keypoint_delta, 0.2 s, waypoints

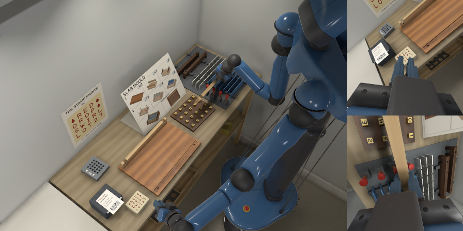R 273 1425 1378, -34 92 18, -74 -38 55, 18. L -47 1382 587, -48 53 70, 84 51 18, 10. Base. Camera 1580, 1 79 62, 100 -2 0

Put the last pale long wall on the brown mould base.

R480489457480493496506507477 L500500500 B500500500
